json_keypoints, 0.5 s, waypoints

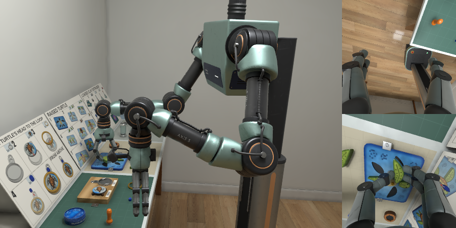R 545 -254 48, -1 0 -100, 100 9 -1, 16, tips 0 -18 145, 12 16 146, -12 16 146. L 410 345 187, 0 0 -100, 0 -100 0, 126, tips 0 75 145, 12 -74 147, -12 -74 147. Base. Camera 445 1086 615, -15 -96 -26, -99 14 4
{"right": {"points": [545.7, -253.8, 167.6, 526.6, -256.0, 47.8, 562.6, -252.7, 47.5], "thumb": [0.0, -17.6, 145.1], "index": [11.5, 15.7, 146.1], "middle": [-11.5, 15.8, 146.3]}, "left": {"points": [409.9, 345.2, 306.5, 409.5, 272.0, 186.6, 409.6, 418.1, 186.4], "thumb": [0.0, 75.1, 145.4], "index": [11.5, -74.1, 146.5], "middle": [-11.5, -74.1, 146.5]}, "base": [0.0, 0.0, 0.000]}

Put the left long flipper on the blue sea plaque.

{"right": {"points": [544.9, -253.6, 157.9, 533.9, -254.6, 38.0, 555.1, -253.3, 37.9], "thumb": [0.0, -9.7, 141.6], "index": [11.5, 10.2, 143.8], "middle": [-11.5, 9.1, 144.3]}, "left": {"points": [409.0, 344.6, 307.1, 408.7, 271.3, 187.2, 408.7, 417.4, 187.0]}, "base": [0.0, -0.2, 0.000]}
